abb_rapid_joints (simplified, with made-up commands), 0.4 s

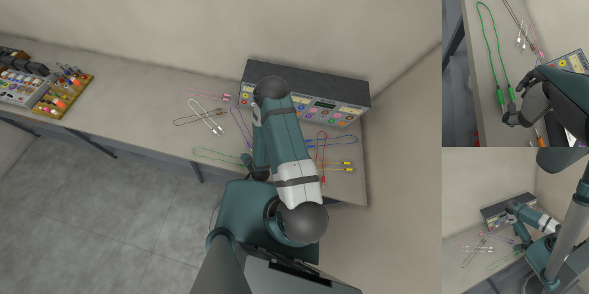R joints -24 72 140 -70 -18, 328 126 893, 11 -15 -98, 78 62 0, 17, tips 17 24 107, 17 70 108, 6 43 74. Torso joints 870. Base. Camera -2 189 1798, 40 11 -91, 26 -96 0
MoveAbsJ [-24.4,71.9,139.6,-69.6,-17.6], v10, fine, tool0;
g_MoveTo 17.2;
Set_thumb [17.2,24.2,106.6];
Set_index [17.1,69.6,107.7];
Set_middle [6.1,43.3,74.3];
Set_torso [869.6];
Set_base [0.0,0.0,0.0];

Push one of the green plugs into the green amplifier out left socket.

MoveAbsJ [-24.4,70.4,140.7,-69.2,-17.6], v30, fine, tool0;
g_MoveTo 17.4;
Set_thumb [17.4,23.5,106.4];
Set_index [17.1,69.1,107.8];
Set_middle [6.1,43.3,73.8];
Set_torso [849.4];
Set_base [-0.1,0.0,0.0];
